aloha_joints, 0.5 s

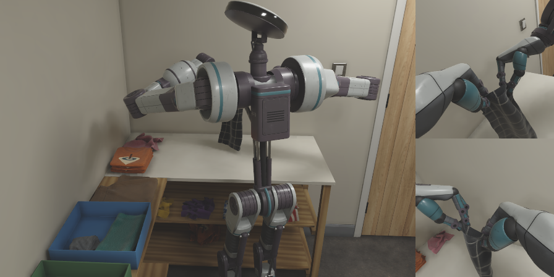R joints 59 71 -58 128 46 -42 91, 613 -180 1150, 19 66 -73, 98 -19 8, 0, tips 20 47 154, 30 63 155, 6 60 154. L joints 76 32 -64 109 63 -59 27, 648 -105 1179, 5 -28 -96, -65 72 -24, 0, tips 21 -48 154, 30 -66 156, 5 -60 153. Torso joints 562. Base. Camera -1352 651 1815, 87 -28 -41, -30 -95 0
[1.324, 0.559, -1.114, 1.911, 1.098, -1.026, 0.464, 0.00, 0.021, -0.048, 0.154, 0.030, -0.066, 0.156, 0.005, -0.060, 0.153, 1.029, 1.236, -1.009, 2.238, 0.799, -0.737, 1.597, 0.00, 0.020, 0.047, 0.154, 0.030, 0.063, 0.155, 0.006, 0.060, 0.154, 0.562, 0.000, 0.000, 0.000]

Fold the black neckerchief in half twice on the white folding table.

[1.309, 0.526, -1.109, 1.974, 0.863, -1.187, 0.829, 0.00, 0.026, -0.084, 0.138, 0.028, -0.040, 0.144, 0.006, -0.053, 0.149, 1.080, 1.223, -0.992, 2.303, 0.698, -0.990, 1.647, 0.00, 0.026, 0.083, 0.138, 0.028, 0.039, 0.144, 0.007, 0.050, 0.149, 0.562, 0.000, 0.000, 0.000]
